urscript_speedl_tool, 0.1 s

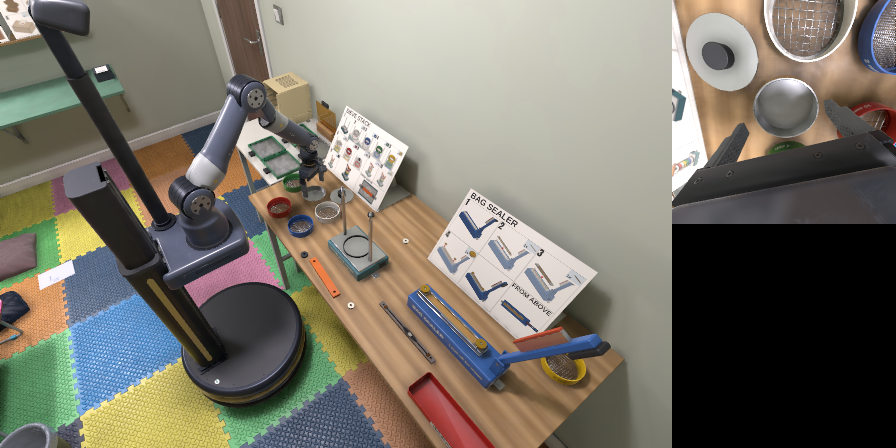R -158 979 1170, 0 100 -1, -53 -1 -85, 110. Base. Camera 1051, -5 72 69, 100 6 0

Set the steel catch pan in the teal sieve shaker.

speedl(in_tool([-0.008, 0.006, 0.096, 0.00, 0.00, 0.00]), a=5)
rq_move(0)
set_base([0.000, 0.000, 0.00])
